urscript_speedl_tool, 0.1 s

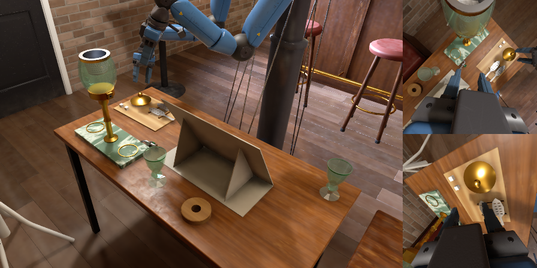R -278 671 1341, -16 92 -37, 75 35 55, 56. L -189 432 1039, -36 93 5, 13 0 99, 42. Base. Camera 1551, 1 59 80, 100 -2 0

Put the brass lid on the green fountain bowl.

speedl(in_tool([0.009, 0.026, 0.013, -0.13, 0.33, -0.61]), a=5) # right
rq_move(104) # right
speedl(in_tool([0.000, 0.000, 0.000, 0.00, 0.00, 0.00]), a=5) # left
rq_move(142) # left
set_base([0.000, 0.000, 0.00])
